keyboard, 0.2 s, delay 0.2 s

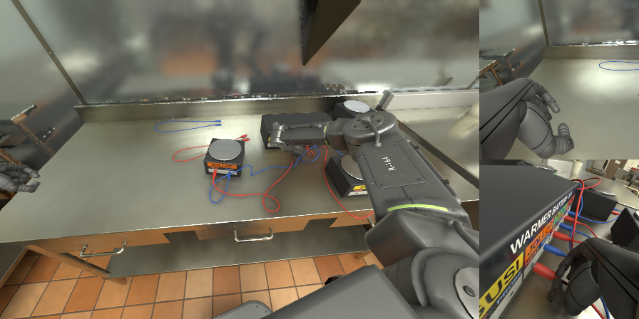R 239 544 598, -4 91 42, 100 0 8, 0, tips 15 31 90, 16 46 91, 5 36 61, -8 34 54, -18 33 49. L -513 354 273, 41 84 36, 64 2 -77, 10, tips 15 -24 90, 14 -56 92, 5 -36 62, -9 -34 55, -18 -33 50. Base. Head -20 45. Camera 563, 0 71 71, 100 0 0

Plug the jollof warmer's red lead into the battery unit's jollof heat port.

R> a1 w7 thumb 0 -1 2 index 0 2 1 middle 0 0 -1 ring 0 0 -1 little 1 0 -1 L> s1
